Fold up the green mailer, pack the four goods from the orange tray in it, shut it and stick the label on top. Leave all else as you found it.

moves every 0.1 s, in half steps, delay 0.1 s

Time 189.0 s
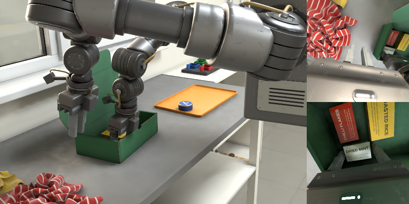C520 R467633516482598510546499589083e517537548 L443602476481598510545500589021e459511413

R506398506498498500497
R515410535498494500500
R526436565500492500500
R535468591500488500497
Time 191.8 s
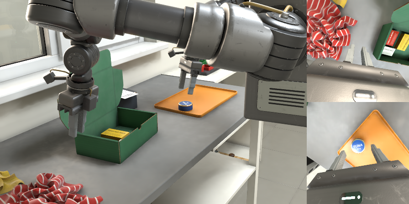C520 R527616603480598492465500594077e595523622 L443602476481598510545500589021e459511413

R498522496500484498500
R496546494502470498500
R496558494502472498500
R498556496500484500500
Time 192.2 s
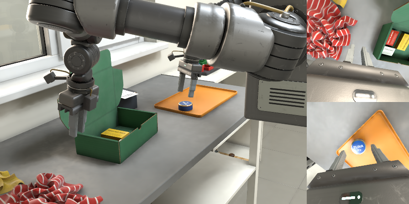C520 R526621602482598491456500590077e592525622 L443601476481598510545500589021e459511413

R500548498e492538500
R502538500500498500500
R502530500
R500524500
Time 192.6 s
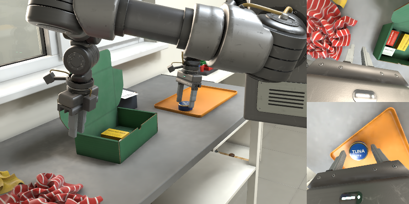C520 R526631602483598490449500586077e589531622 L443602476481598510545500589021e459511413

R500514500
hold
hold
R500500500500500502497
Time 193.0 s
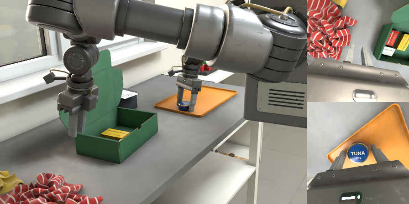C520 R526634602483598490449500586077e589533622 L443602476481598510545500589021e459511413

R500500500
R500500500500500500497
R500500500500500500497
hold
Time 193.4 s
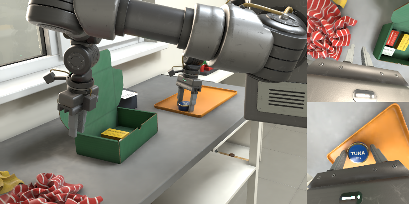C520 R526634602482598490449500586071e589533622 L443602476481598510545500589021e459511413

R502498500500500500497
hold
R500500500500500500497
hold
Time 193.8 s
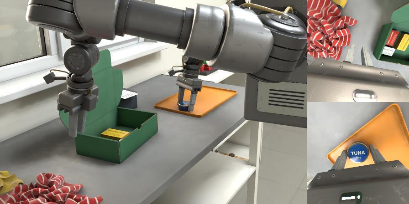C520 R526634602482598490449500586065e589533622 L443602476481598510545500589021e459511413

R500500498500500500497
hold
R500500500500500500497
hold
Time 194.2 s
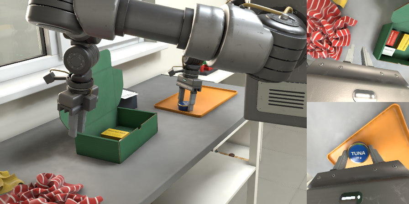C520 R526634602482598489449500586059e589533622 L443602476481598510545500589021e459511413

R500500500500500500497
hold
R500498500500500500497
hold
R500500500500500500497
hold
R500500500500500500497
hold
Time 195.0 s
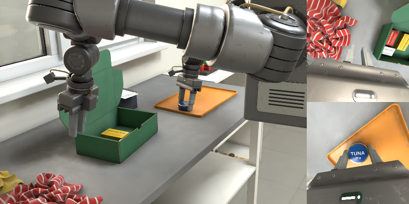C520 R526634602482598489449500586057e589533622 L443602476481598510545500589021e459511413

hold
R500468498
R500436498
R496410496
R488402490500498500500
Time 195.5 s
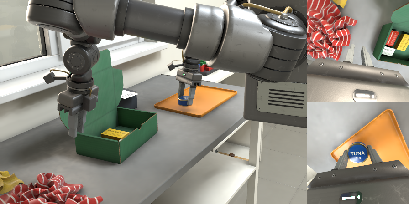C520 R526626602482598489449500586057e591530622 L443602476481598510545500589021e459511413

R465412475500488500500
R444434458500476498500e437456480
R424462443500468498500e413466473
R416482437500466500500e401480464
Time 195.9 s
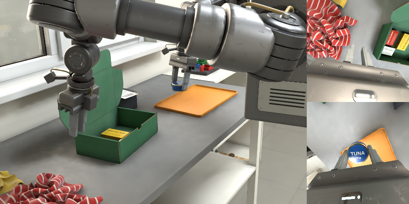C520 R518610596484598488440500580057e586521620 L443601476481598510545500589021e459511413

R415494431500462500500e397490458
R417496429500462500500e400492452
R421498425500466500500e406494448
R425500421500470500500e408498443
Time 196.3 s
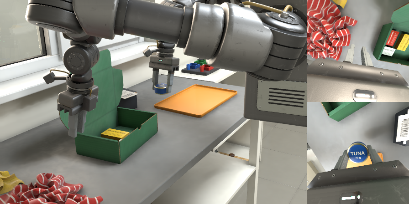C520 R500609581488598484421500561057e566517612 L443602476481598510545500589021e459511413

R431500417500480500500e418500443
R437502412500488502500
R443502408500492502500
R449504408500492500500
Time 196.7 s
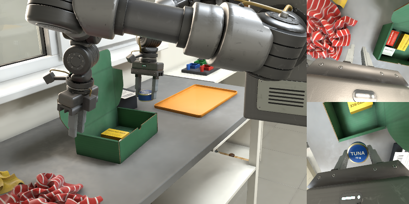C520 R486609564490598482413500550057e548518600 L443602476481598510545500589021e459510413

R455516414500492500500
R463530427
R478554457500498502500
R491570484
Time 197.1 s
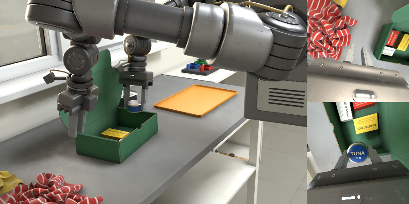C520 R478614547491598482411501546057e536521587 L443602476481598510545500589021e459510413

R500576498
R502570502
R502556500
R500538500500500500500
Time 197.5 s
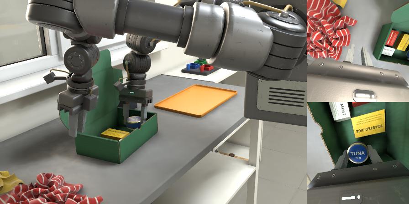C520 R477629546491598482411500546057e532531585 L443602476481598510545500589021e459510413

R500526500
R502522500500500500513
R502514500
hold
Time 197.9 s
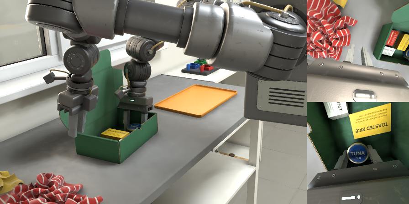C520 R477634546491598482411500546057e532536584 L443602476481598510545500589021e459510413

hold
hold
hold
hold
R500468502
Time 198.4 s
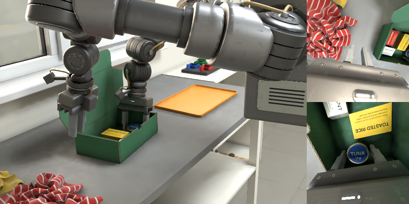C520 R477635546491598482411500546070e532537584 L443602476481598510545500589021e459510413

R500432500
R500402500
R504398502500502500497
R509412516500518500500
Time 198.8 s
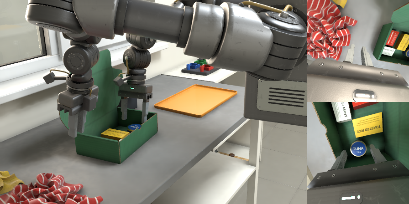C520 R477620546490598482411500546070e533529585 L443602476481598510545500589021e459510413

R515436529500536498500e531456529
R520462543500552500497e537474537
R524478549500562500500
R528486553500566500497
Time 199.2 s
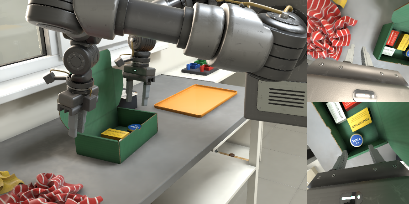C520 R480608553486598485427500569064e539519591 L443602476481598510545500589021e459511413

R528488553500566500500
R528490553500566500497
R528490555500568500500
R528490553500568500497
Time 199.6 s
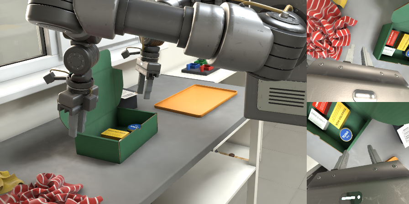C520 R486606564480598493467500595058e547519600 L443602476481598510545500589021e459511413

R530488555500568500500
R530488555500566500497
R530488553500566498500e523488515
R528490551502564498497e518482509
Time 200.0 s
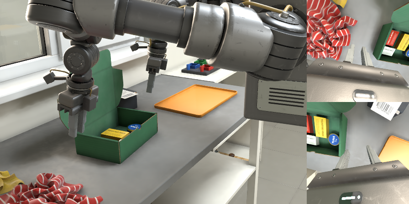C520 R492603575479598503515500599052e554519605 L443602476481598510545500589021e459511413

R526490545502556500500e516472505
R517494527500534500497e512476502
Re502488498
R500500500500502500497
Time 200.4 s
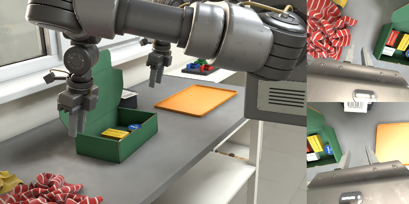C520 R497602583482598509546500589046e558515606 L443602476481598510545500589021e459510413

hold
R500500500500498500497
hold
R500500500500500500497
